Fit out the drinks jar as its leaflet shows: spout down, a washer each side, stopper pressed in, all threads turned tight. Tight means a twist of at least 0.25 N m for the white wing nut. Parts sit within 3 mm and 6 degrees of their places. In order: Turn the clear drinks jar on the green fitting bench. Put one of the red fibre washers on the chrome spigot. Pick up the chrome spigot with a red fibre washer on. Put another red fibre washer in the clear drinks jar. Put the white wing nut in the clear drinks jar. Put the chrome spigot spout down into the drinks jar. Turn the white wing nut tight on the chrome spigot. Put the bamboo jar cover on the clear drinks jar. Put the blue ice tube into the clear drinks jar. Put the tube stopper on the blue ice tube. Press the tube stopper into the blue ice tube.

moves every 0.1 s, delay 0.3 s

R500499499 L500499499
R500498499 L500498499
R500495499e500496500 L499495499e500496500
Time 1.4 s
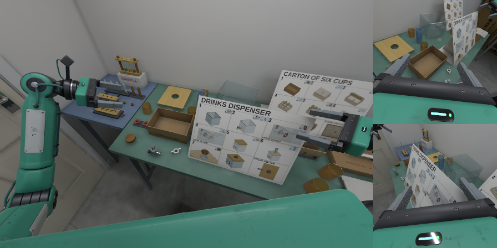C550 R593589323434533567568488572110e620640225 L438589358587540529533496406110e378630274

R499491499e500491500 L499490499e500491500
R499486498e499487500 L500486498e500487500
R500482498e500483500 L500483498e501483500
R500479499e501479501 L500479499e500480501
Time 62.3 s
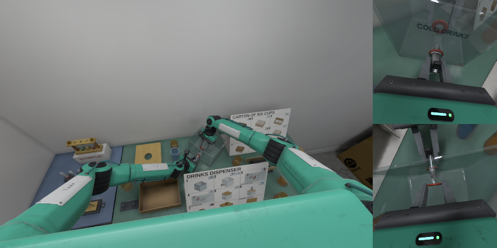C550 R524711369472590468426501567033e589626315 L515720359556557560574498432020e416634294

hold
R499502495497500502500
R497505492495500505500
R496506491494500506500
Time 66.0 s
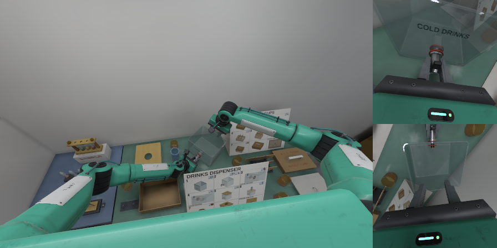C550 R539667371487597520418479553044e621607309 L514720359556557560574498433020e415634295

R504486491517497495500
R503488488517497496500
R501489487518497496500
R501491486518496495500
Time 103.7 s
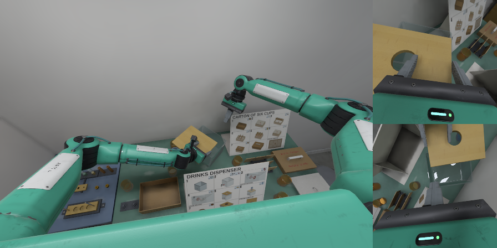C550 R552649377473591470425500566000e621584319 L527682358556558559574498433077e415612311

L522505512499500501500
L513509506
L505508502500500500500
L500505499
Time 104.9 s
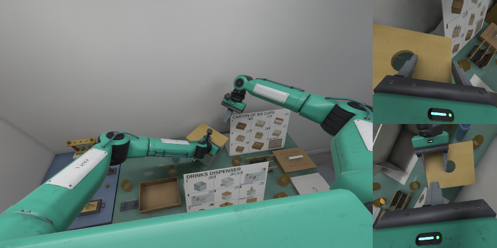C550 R551649377473591470425500566000e621584319 L543688369556560557573496432077e433613313

L498504498503501500500
L498503497502501499500
hold
L498500497
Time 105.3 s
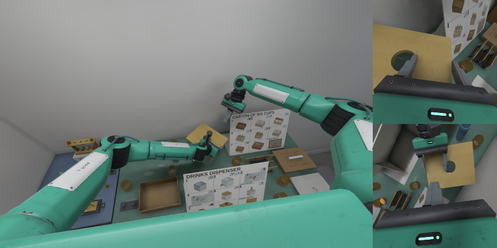C550 R551649377473591470425500566000e621584319 L543691369556557561574500432077e433618310

L498501497
L498502497
hold
hold
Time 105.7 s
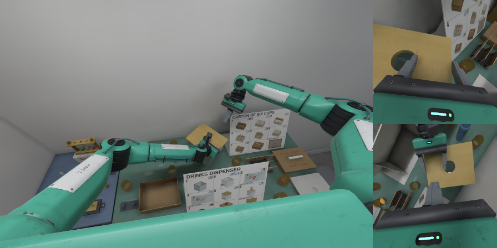C550 R551649377473591470425500566000e621584319 L543691368556556561573501432077e433619310

L498502498499500499519
hold
hold
L500499498
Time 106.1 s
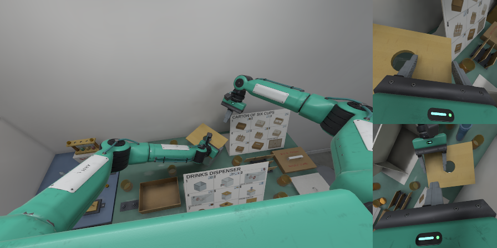C550 R551649377473591470425500566000e621584319 L543691368556556561573501432077e433619310

L499495497
L498488496
L497483496
L496481495
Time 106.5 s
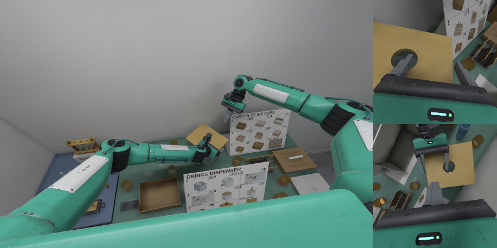C550 R551649377473591470425500566000e621584319 L543692368556556561573500432096e433619309

L485481495500498499500
L467482493500495498500
L453484493500494498495
L448489493500495498500
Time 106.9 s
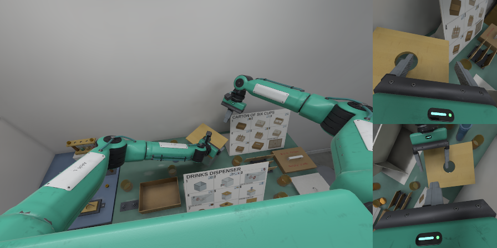C550 R551649377473591470425500566000e621584319 L542686367556556561573500432096e430616312

L447496493500495499490
L448504494500496500500
L450509494500496500495
L450513495500496501500
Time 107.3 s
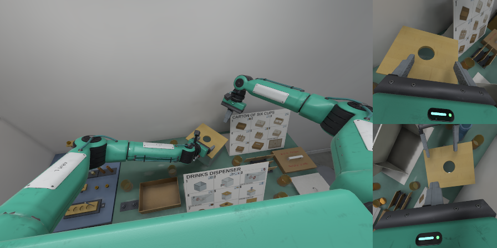C550 R551649377473591470425500566000e621584319 L524680364553555565578498438091e412614309

L449515494499495502500
L448514494499493503500
L452510494499492502500
L460507495500492501500
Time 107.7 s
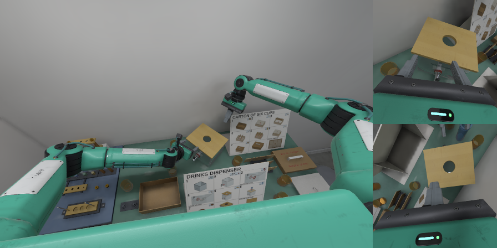C550 R552649377473591470425500566000e621584319 L502684362548556568582498443076e394615302

L474504496501494501500
L489501498
hold
hold
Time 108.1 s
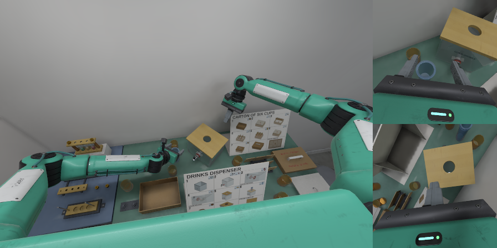C550 R552649377473591470425500566000e622584319 L480689359538558572589500454076e381615292

hold
L501508504500500499500
L503517508
L503519507
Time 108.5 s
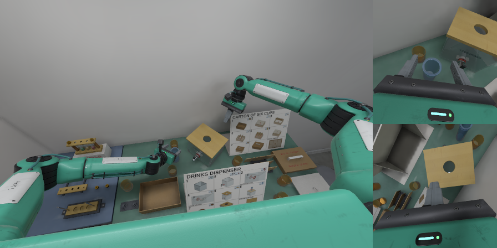C550 R552649377473591470425500566000e621584319 L479689359537558573589501455076e380615291

L502517504
L500514501
L499512499
L499507498
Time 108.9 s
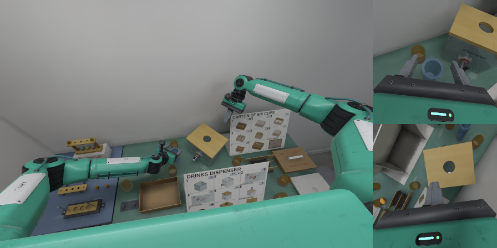C550 R552649377473591470425500566000e621584319 L480696362537557573589500455076e385620291

hold
hold
L499499499500500500460
L499499499500500500460
